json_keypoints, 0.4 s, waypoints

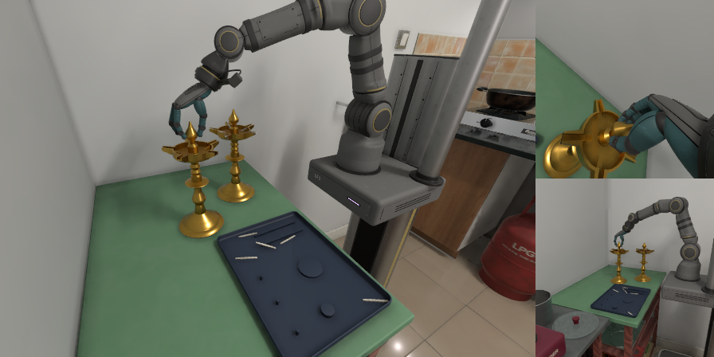R 548 -97 277, -1 0 -100, 99 -11 -1, 24, tips 13 22 104, 18 57 106, 4 59 105. Base. Camera 664 482 467, -44 -76 -48, -88 48 4
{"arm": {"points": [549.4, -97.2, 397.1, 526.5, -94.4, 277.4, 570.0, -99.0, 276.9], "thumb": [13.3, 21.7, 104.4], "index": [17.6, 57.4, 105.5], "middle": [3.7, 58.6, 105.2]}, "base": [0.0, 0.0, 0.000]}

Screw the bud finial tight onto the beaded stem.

{"arm": {"points": [548.4, -99.0, 398.8, 540.7, -85.8, 278.9, 556.8, -109.6, 278.7], "thumb": [13.7, 34.4, 100.8], "index": [17.0, 48.3, 103.3], "middle": [3.8, 54.6, 104.1]}, "base": [0.1, -0.2, 0.000]}
